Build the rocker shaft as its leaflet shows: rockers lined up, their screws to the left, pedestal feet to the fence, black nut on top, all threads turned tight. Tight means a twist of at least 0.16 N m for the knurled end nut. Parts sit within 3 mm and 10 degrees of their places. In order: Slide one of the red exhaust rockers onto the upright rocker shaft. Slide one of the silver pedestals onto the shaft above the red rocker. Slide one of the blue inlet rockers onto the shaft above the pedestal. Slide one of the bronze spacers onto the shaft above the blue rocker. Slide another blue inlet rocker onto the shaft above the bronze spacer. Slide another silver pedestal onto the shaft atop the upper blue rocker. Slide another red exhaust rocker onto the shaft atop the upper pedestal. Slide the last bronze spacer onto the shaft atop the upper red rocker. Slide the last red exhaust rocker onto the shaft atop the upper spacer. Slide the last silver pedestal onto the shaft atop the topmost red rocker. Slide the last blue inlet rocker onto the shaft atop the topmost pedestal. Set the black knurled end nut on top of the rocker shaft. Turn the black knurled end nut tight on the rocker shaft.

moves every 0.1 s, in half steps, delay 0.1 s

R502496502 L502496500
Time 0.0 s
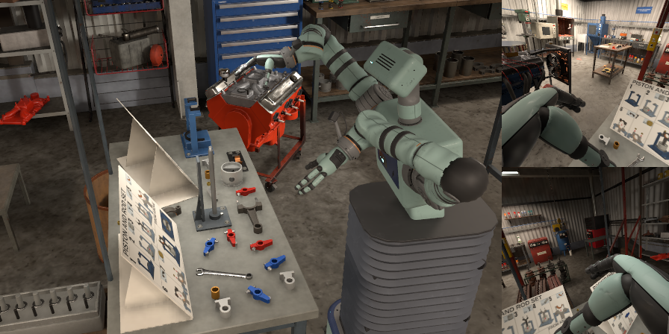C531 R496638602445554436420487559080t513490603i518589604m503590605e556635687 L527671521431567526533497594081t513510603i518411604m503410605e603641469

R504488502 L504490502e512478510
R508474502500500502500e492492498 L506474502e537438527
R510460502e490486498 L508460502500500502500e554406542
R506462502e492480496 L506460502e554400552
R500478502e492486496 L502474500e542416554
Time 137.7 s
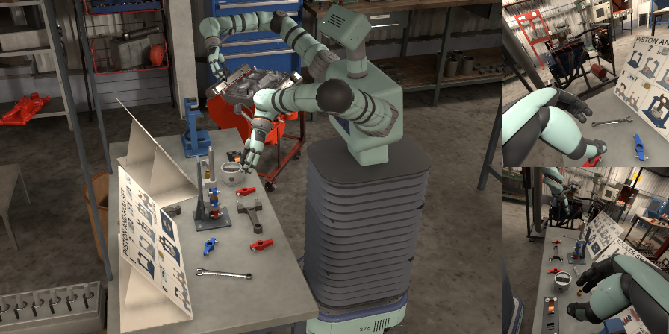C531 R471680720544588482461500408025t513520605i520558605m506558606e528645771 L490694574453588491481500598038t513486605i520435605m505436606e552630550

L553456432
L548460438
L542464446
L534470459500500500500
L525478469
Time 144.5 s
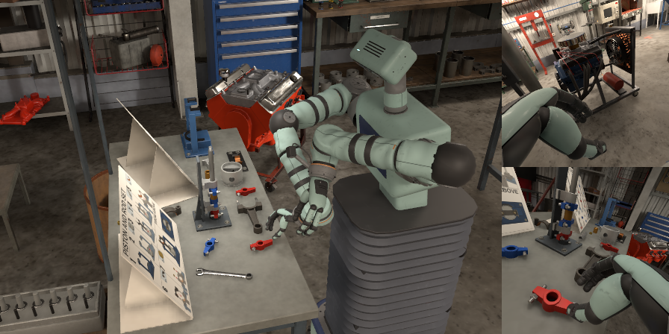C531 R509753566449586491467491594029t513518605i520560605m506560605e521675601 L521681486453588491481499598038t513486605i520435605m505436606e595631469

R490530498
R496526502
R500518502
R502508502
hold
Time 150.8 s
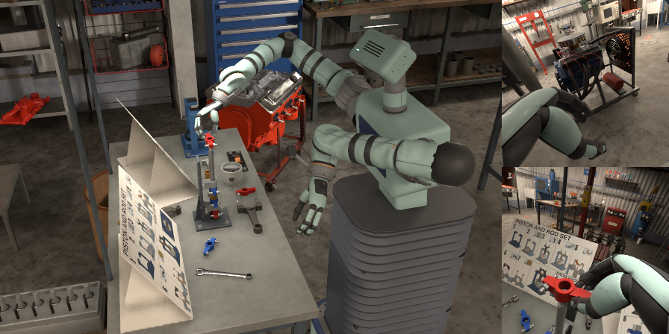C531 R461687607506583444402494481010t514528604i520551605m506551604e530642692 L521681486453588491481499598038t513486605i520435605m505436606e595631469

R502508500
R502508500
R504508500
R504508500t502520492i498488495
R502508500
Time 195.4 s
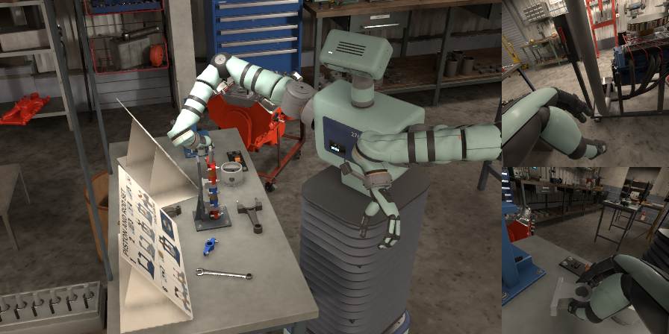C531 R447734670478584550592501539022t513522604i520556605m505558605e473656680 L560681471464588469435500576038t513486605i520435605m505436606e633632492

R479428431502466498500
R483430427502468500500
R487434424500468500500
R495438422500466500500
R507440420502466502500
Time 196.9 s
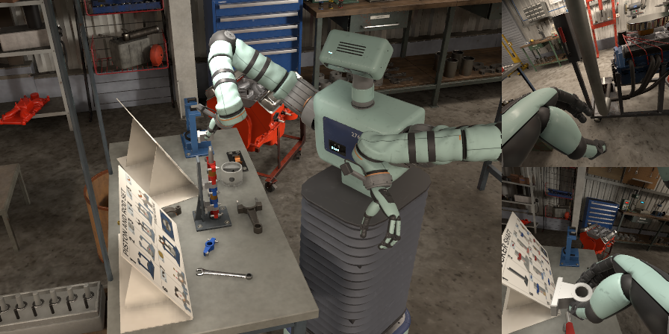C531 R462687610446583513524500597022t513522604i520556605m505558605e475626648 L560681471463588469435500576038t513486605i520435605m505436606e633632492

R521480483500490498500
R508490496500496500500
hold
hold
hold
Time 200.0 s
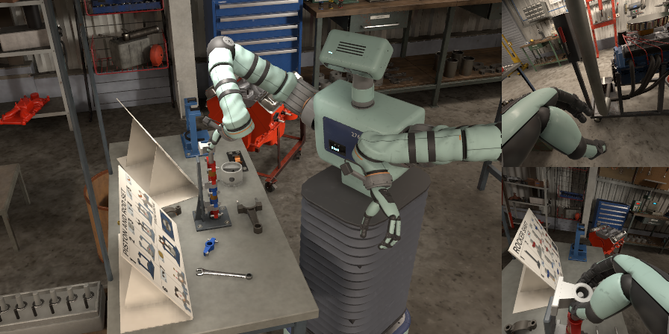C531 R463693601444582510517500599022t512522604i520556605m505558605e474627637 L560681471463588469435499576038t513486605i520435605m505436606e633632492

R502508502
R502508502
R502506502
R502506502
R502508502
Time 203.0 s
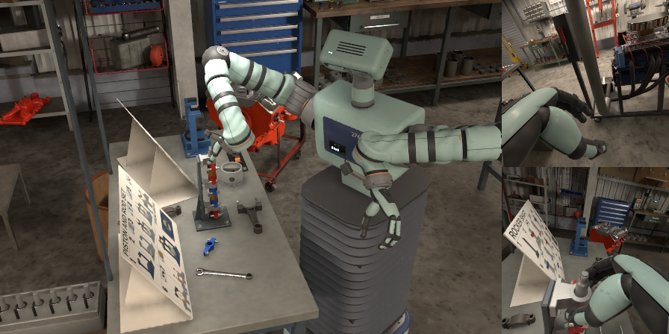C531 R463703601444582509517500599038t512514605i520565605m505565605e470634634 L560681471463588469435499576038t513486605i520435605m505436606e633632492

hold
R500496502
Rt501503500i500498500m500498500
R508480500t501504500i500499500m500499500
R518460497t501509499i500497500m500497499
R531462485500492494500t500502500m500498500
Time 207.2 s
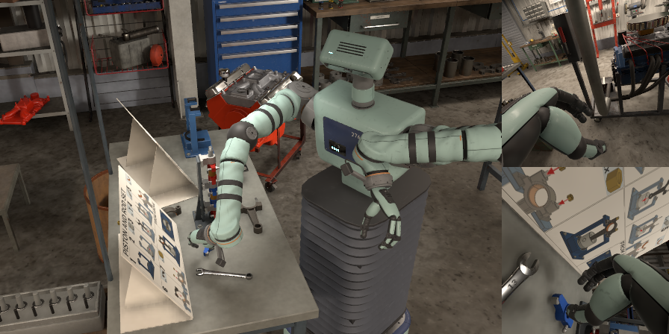C531 R457750550510584553406491531030t513518604i520561605m505561606e489673581 L561681471463588470435499576038t513486605i520435605m505436606e633632492

R505518534
R505526534
R505530524500502498500
R503530514
R500524508
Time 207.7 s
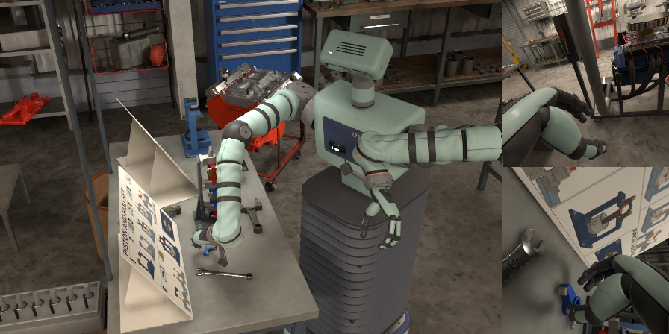C531 R458758557510584553406492532030t513518604i520561605m505561606e485674584 L561681471463588469435499576038t513486605i520435605m505436606e633632492

R500516504
hold
hold
hold
Rt500504500i500496500m500495500
Ri500495500
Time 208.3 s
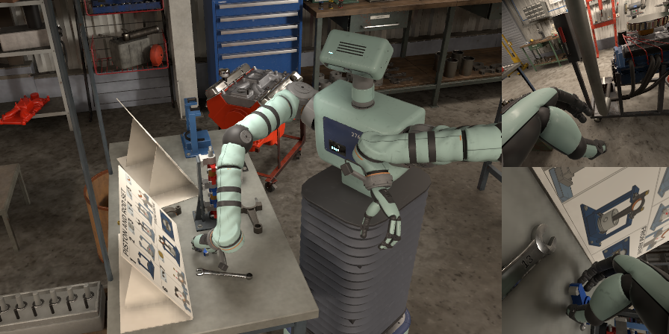C531 R458761557511584553406492532030t513518604i520561605m505561606e485678584 L561681471463588469435499576038t513486605i520435605m505436606e633632492

Ri500495500m500494500
Rt500504500i500495500m500494500
Ri500495500m500494500
Rt500503500i500495500m500494499
Rt500503500i500495500m500494499
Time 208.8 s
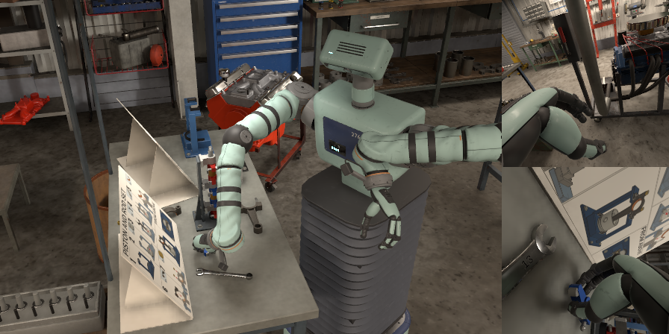C531 R458761557511584553406492532018t513523604i520554605m505553606e485678584 L561681471463588470435499576038t513486605i520435605m505436606e633632492

Rt500499500i500495500m500499499
Ri500495500
Ri500494500
Ri500494500
Rt500501500
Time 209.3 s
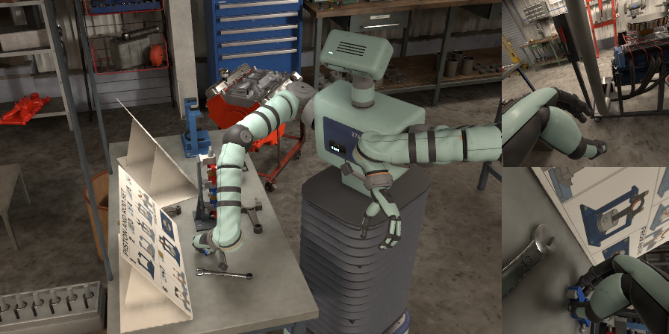C531 R458761557510584553406492532014t513522604i520548606m505551605e485678584 L561681471463588469435499576038t513486605i520435605m505436606e633632492

Rt500509498i499497498m500497499
Rt501517495i498494496m500494497
Rt502524492i497491495m499491496
Rt502516495i498492497m500494498
R500488504t502513496i498493497m500495498
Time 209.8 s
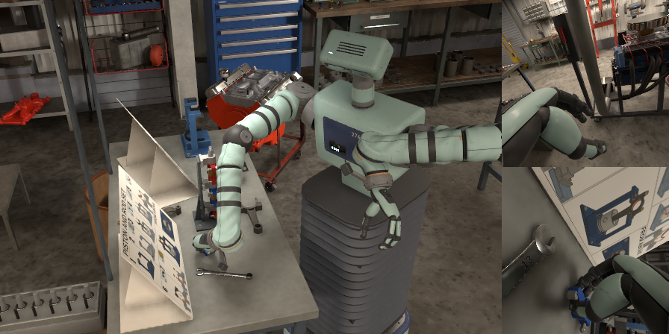C531 R458761557511584553406492532010t513525604i520546605m505549604e485678584 L561681471463588470435499576038t513486605i520435605m505436606e633632492

R502466504i499492497e490480508
R504450508500504500500m499494497
R511448516500518500500t502515495i498491496m499493497
R515450519500530500500t502517494i497490496m499492496
R517454521500534500500t502519493i497489495m500491496
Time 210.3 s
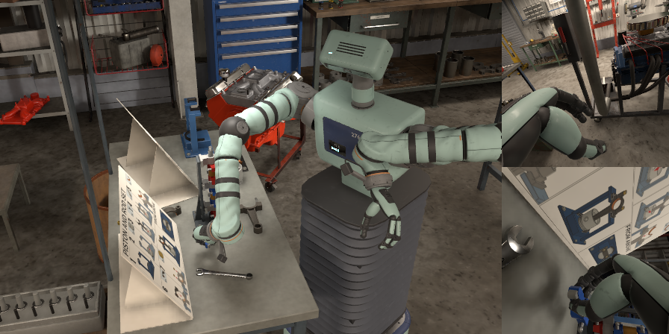C531 R459752559513584552408491537010t513525604i520546605m505550604e483671586 L561681471463588469435499576038t513486605i520435605m505436606e634632492

R519458523502536500500
R519458525502538498500
R519458525500538498500m499492496
R519460525500538500500
R519460525502538500500
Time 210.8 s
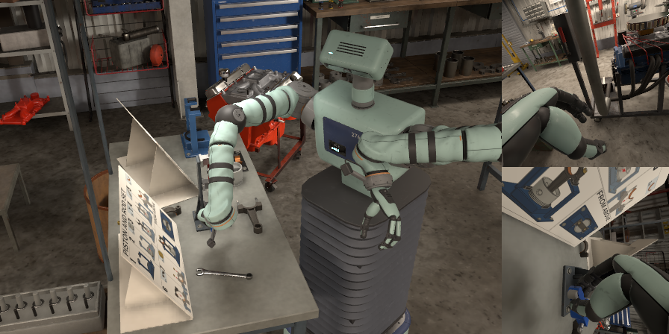C531 R465741564530585544425492566009t513525604i520546605m506549604e480663590 L561681471463588470435499576038t513486605i520435605m505436606e633632492

R517458525502536500500
R517458527502536498500
R517458527500538498500
R515458525500538500500
R513458525502538500500
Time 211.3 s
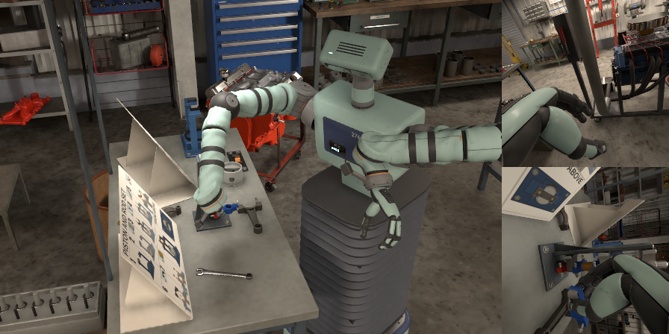C531 R470730570543585531453492588009t513526604i520546605m506549604e476655597 L561681471463588470435499576038t513486605i520435605m505436606e634632492

R513456525502538498500
R513456525500538498500
R511456526500536498500
R509454526502536498500
R507454526502538500500
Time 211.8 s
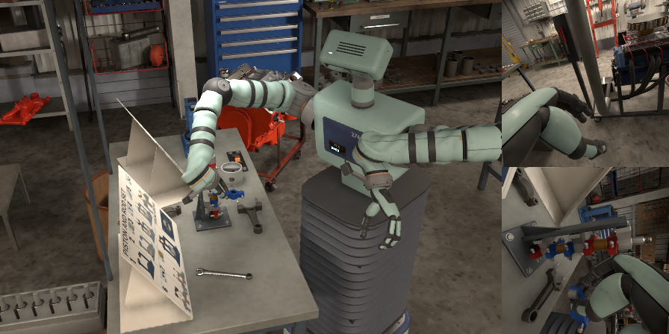C531 R474719575552584514486492599009t513526604i520546605m506549604e470649609 L561681471463588470435499576038t513486605i520435605m505436606e634632492

R507454526500538500500e482492555
R507456526500536498500i498490496e482498559
R505456526500536498500
R503454526500536498500
R501456526502536498500
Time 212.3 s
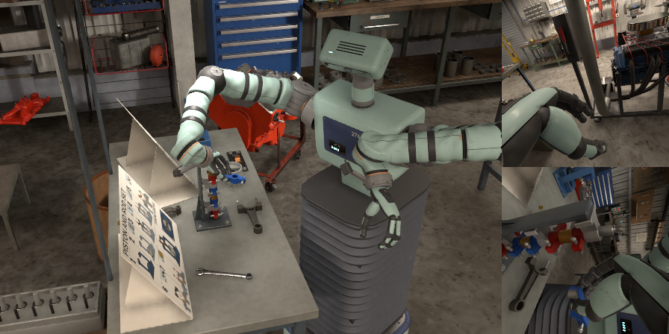C531 R475706581553585495522492597009t513526604i520546605m506549604e466646626 L560680471463588469435499576038t513486605i520435605m505436606e633631492

R499456526502536500500
R497456528500536500500
R495458528500536498500
R493460530500536498500
R491462532500536498500
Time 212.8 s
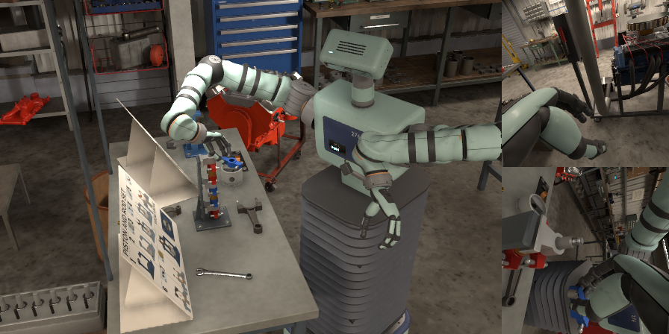C531 R474695588548584477554491584009t513526604i520546605m506549604e465644643 L560681471463588469435499576038t513486605i520435605m505436606e633631492

R487466533500536500500
R483470535500534500500
R481474537500534498500
R480478539500536498500
R478484539500536500500
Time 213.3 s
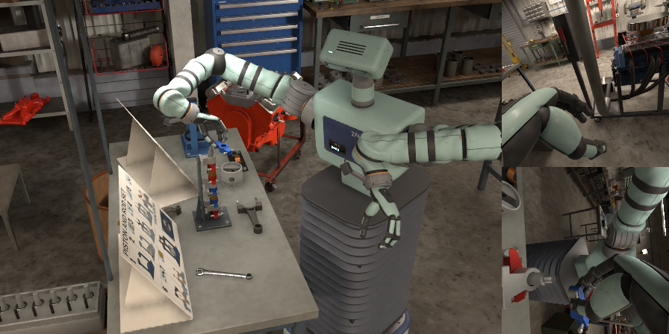C531 R469686596538584462579491560009t513526604i520546605m506549604e468645661 L560681471463588469435499576038t513486605i520435605m505436606e633631492

R475488537500534500500
R477492533500532500500
R481494529500526500500
R485496523502520500500
R491498514502514500500
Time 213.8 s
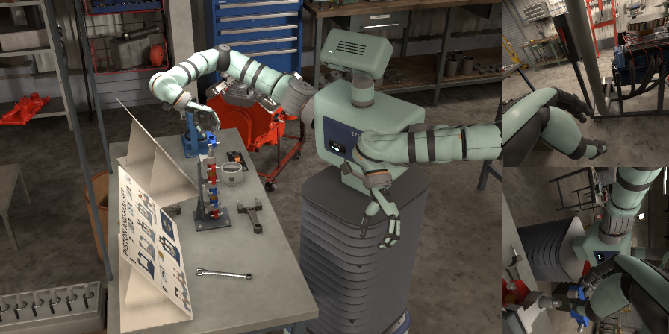C531 R462684606525584452594491532009t513526604i520547605m506549604e473647674 L560680471463588469435500576038t513486605i520435605m505436606e633631492

hold
hold
R502496500
hold
R504498502498502502500
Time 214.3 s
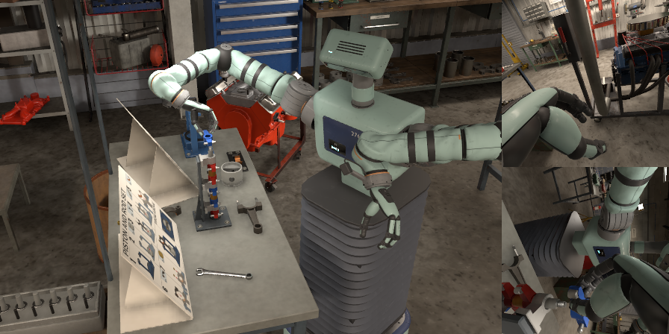C531 R460684607522584451596491526009t513526604i520547605m506549604e474647676 L560681471463588469435500576038t513486605i520435605m505436606e633631492

R506502502494502504500
R506506504492500504500
R506508504492500504500
R506508502
R504506500
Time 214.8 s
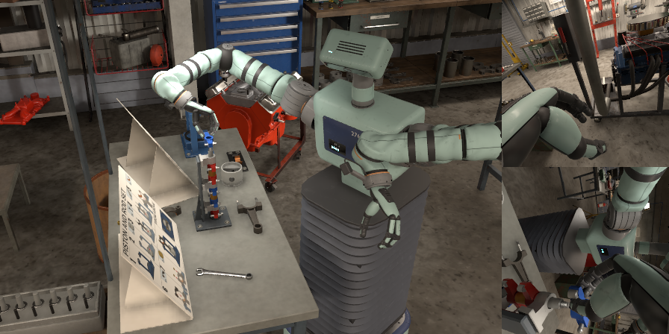C531 R461686608518582446596495526009t513526604i520547605m506549604e475648679 L560680471463588469435500576038t513486605i520435605m505436606e633631492

R502506500
R502508502t501519493i499490496m499491495
R502508502
R502508502
R504508500i497492497
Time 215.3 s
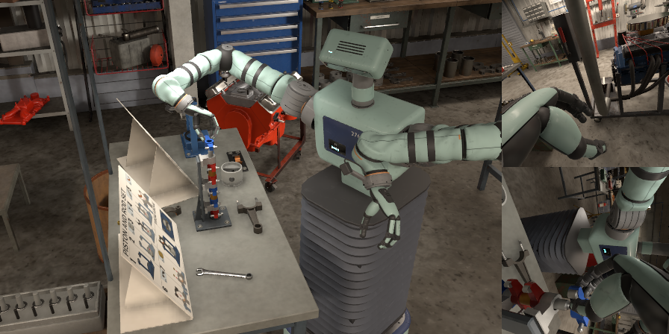C531 R461689608519582446596495526009t513526604i521546605m505549604e475648679 L560681471463588469435500576038t513486605i520435605m505436606e633631492

R504506500
R502506502
R502508502
R502508500i498490496
R502508500
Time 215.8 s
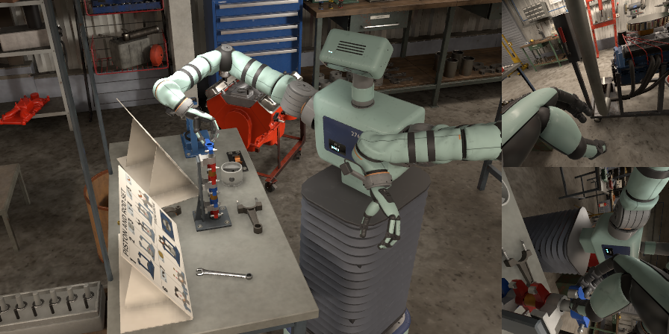C531 R461692608518582446596495526009t513526604i520547606m505549604e475649679 L560681471463588469435500576038t513486605i520435605m505436606e633631492

R502508502
R502508502
R502510500
R502510500
R502508502t501517495i498492497m499492497
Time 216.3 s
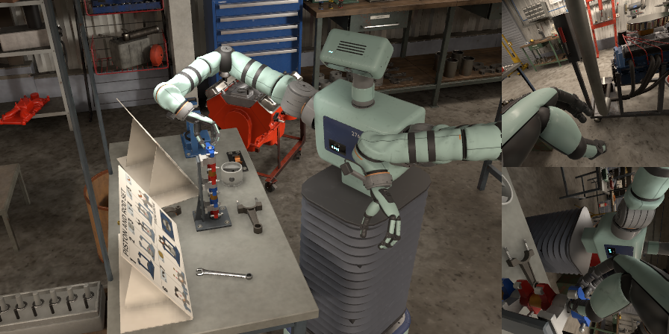C531 R461695607519582446596495526009t513526604i520546605m505549604e474649679 L560681471463588469435499576038t513486605i520435605m505436606e633631492

R502504502t500508498i499496499m500496499
Rt500499500i500501500m501500500
Rm500501500
Rt500499500i500502500m500502500
Rt500499500i500502500m500502500
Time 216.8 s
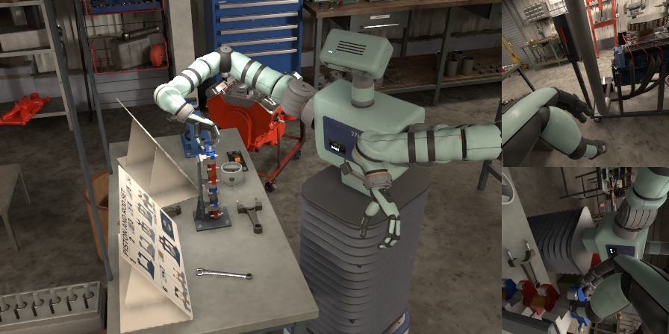C531 R461697608519582446596495526013t512524604i520548606m505551605e474650679 L560681471463588469435500576038t513486605i520435605m505436606e633631492

Rt500497500i500504500m500504500
Rt500495500i500509500m500506500
Rt500496500
Rt500499500
hold
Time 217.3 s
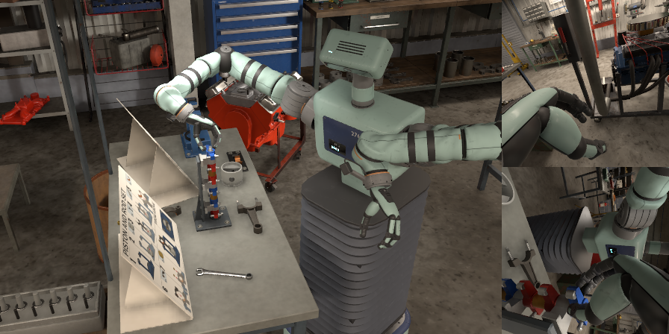C531 R461697608518582446596495526024t512519604i520556606m505557605e474650679 L560680471463588469435500576038t513486605i520435605m505436606e633631492

hold
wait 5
R500474506
R498454510
R498456504498492504500
R498466496498482510500t500498500i500503499m500503500e493484478
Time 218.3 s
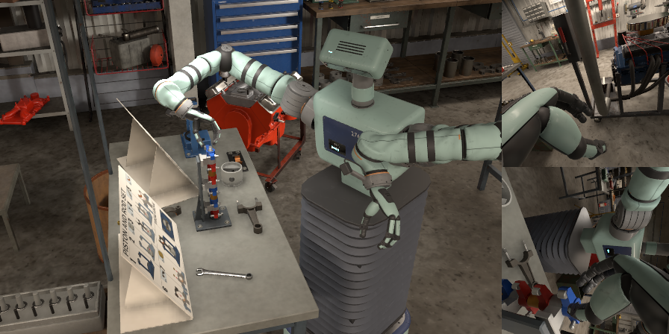C531 R460692609518582446597495526025t512520604i520558606m505558605e475649680 L560681471463588469435500576038t513486605i520435605m505436606e633631492

R500478496501474514500t500492500i500509499m500509500
R502488498503470516500i500509500m500509501
R502494500503468516500t500493500
R500494500503468518500
R498496500503470518500m500501500
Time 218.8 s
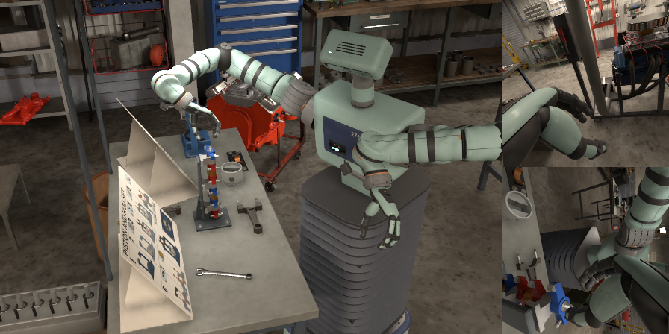C531 R460687608520585451587507549040t512513604i520566605m505566605e473646675 L560681471463588469435500576038t513486605i520435605m505436606e633632492

R496496500505470518500
R494498498507470518500
R492498496507470518500
R490498496507470518500
R488498494507470518500
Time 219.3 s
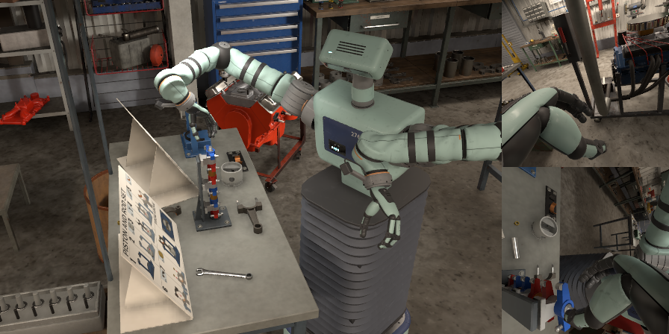C531 R458687608519590461567517572043t512512604i520567606m505567605e472643669 L560681471463588469435500576038t513486605i520435605m505436606e633632492

R486498493507470518500
R486496493507470518500
R484498491509470518500
R482498489511472518500
R479496487509472518500
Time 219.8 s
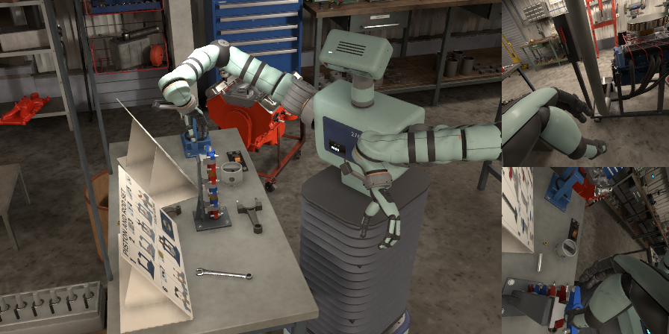C531 R453688606513595473540520590043t512512604i520567606m505567605e471638661 L560680471463588469435500576038t513486605i520435605m505436606e633632492

R477496485509470518500
R475496483509470518500
R473494481509472518500
R471494479511470518500
R469494479511470516500
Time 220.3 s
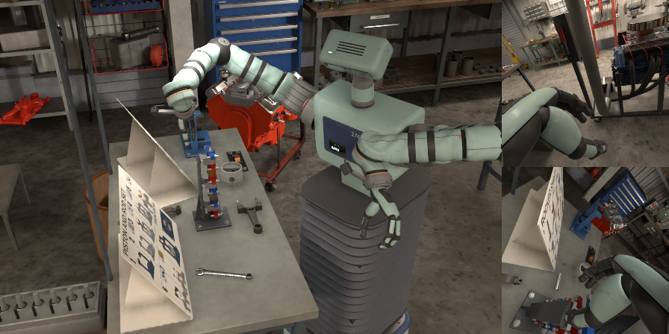C531 R445687602503599484510516598043t512512604i520567606m505567605e471633652 L560681471463588469435500576038t513486605i520435605m505436606e633632492

R465492477511470516500
R465492479509472516500
R479494487504482510500
R494498498
hold
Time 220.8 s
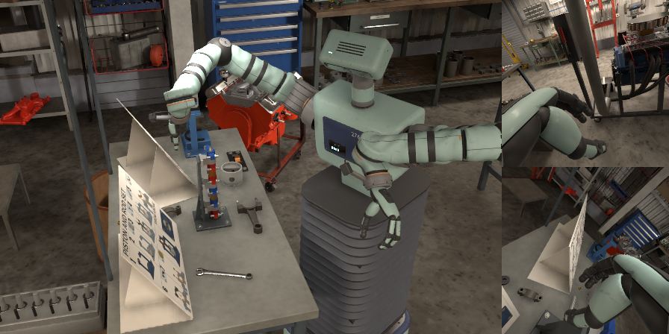C531 R436686596494600492483506598043t512512604i520567606m505567605e472631643 L560681471463588469435499576038t513486605i520435605m505436606e633632492

hold
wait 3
R502498502
hold
hold
B501501499
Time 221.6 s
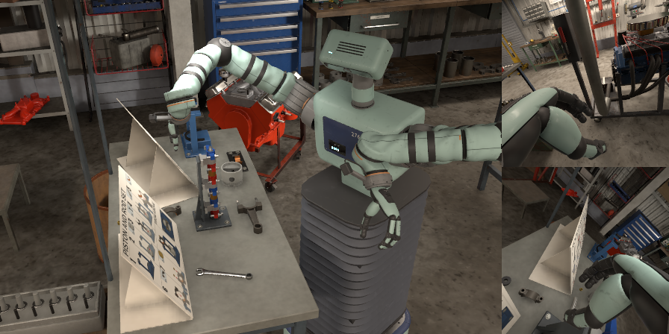C531 R436686596494600492483507598043t512512604i520567606m505567605e472631643 L560681471463588469435499576038t513486605i520435605m505436606e633632492

B506507490
B515518473
B525528457
B531534448
B532536446
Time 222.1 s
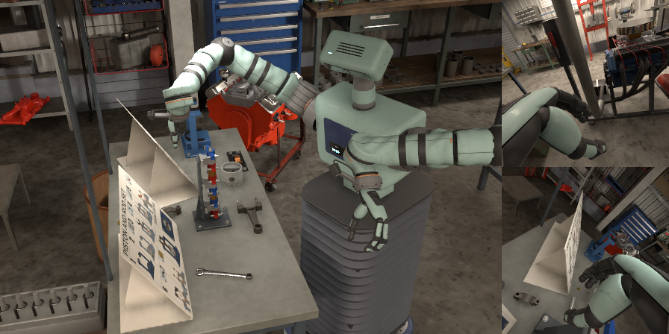C531 R436686600493599492491507599043t512512604i520567606m505567605e475631642 L550680466461588472441500581038t513486605i520435605m505436606e624632479

B528532452
B519522466
B508510484
hold
R507496516
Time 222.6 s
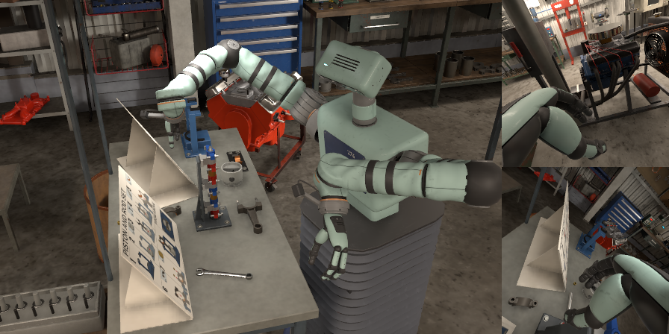C531 R434687601492600494505506600043t512512604i520567606m505567605e481631641 L528682451458588479454499589038t513486605i520435605m505436606e604631457

hold
hold
hold
hold
hold
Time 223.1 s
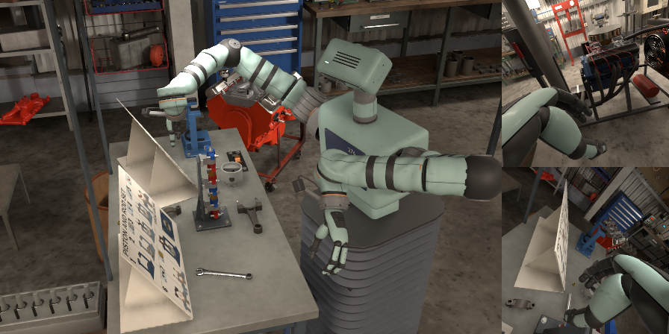C531 R435687602492600494505506600043t512512604i520567606m505567605e480631640 L528681452458588478454499589038t513486605i520435605m505436606e604632457

hold
R498500504500492500500
R488506500502484500500
R482512497502474498500
R480516497502468498500
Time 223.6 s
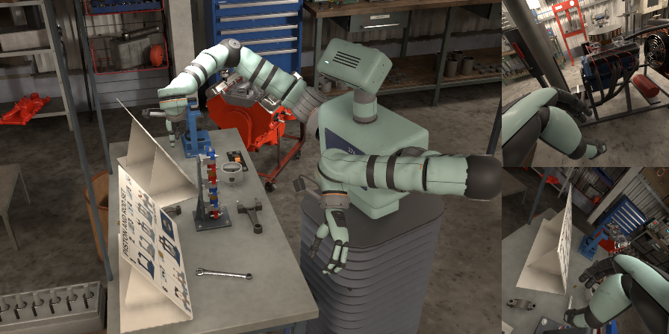C531 R434687603493600494499506600043t512512604i520567606m505567605e480631641 L528680453457588478454500589038t513486605i520435605m505436606e604632457

R478518501502466500500
R478518503502466500500
R478520501502464500500
R478524499502464502500
R480526499502466502500
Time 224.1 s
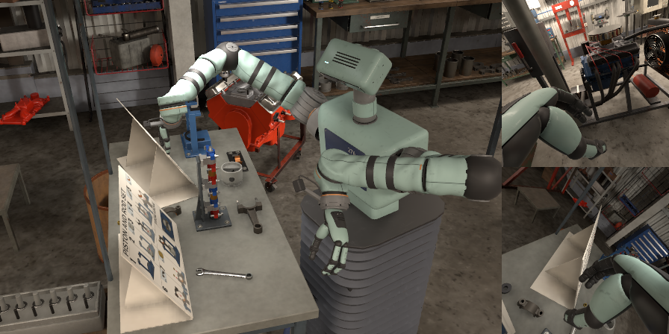C531 R427693602497600495467504594043t512512604i520567606m505567605e479634642 L528680453458588478454499589038t513486605i520435605m505436606e604632457

R480528501502464500500
R480530501502464500500
R480532501500466500500
R482534501500466502500
R482536501502464502500
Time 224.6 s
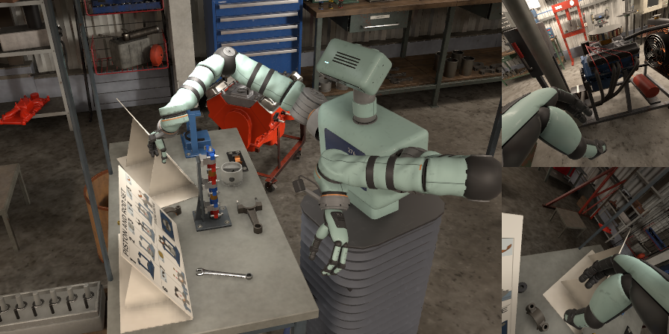C531 R421703602498600496437502578043t512512604i520567606m505567605e477639646 L528681453458588478454499589038t513486605i520435605m505436606e604632457

R482538501502464502500
R480540499502466502500
R480544499502466502500
R480546499500464502500
R478546501500464502500
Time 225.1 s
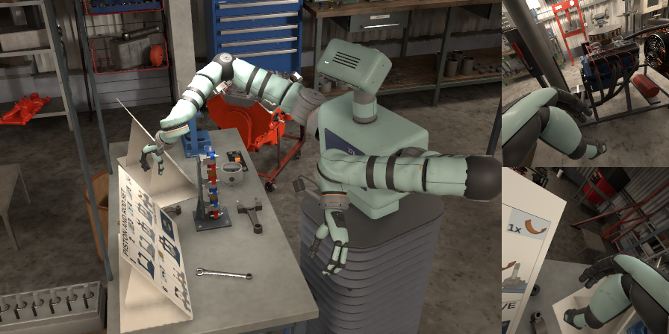C531 R415715601498600499415499552043t512512604i520567606m505567605e475646649 L528681453458588478454499589038t513486605i520435605m505436606e604632457

R476548501502464502500
R474552501502466502500
R472554499500466504500
R470556499500464504500
R470558501500466502500
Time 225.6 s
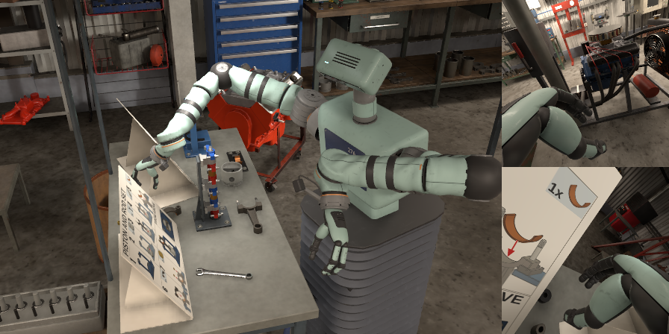C531 R407730601497600500402498520043t512512604i520567606m505567605e473654650 L528681453458588478454499589038t513486605i520435605m505436606e604632457

R472558499500468502500
R476554499500472504500
R486546501498480504500
R496536502498488502500
R502518500500494502500
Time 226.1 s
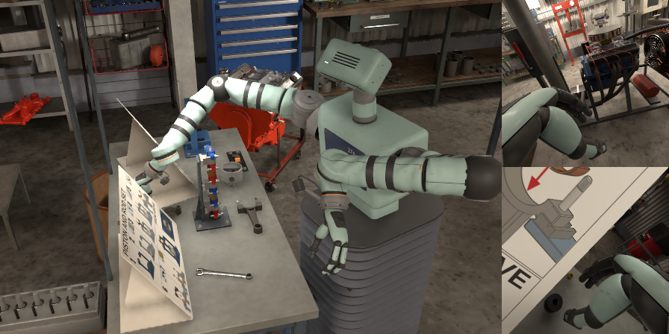C531 R400746601496600500400496492043t512512604i520567606m505567605e471665649 L528681453458588478454499589038t513486605i520435605m505436606e604632457

R502502500
hold
L502498500
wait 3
R502496500
hold
hold
R502506498
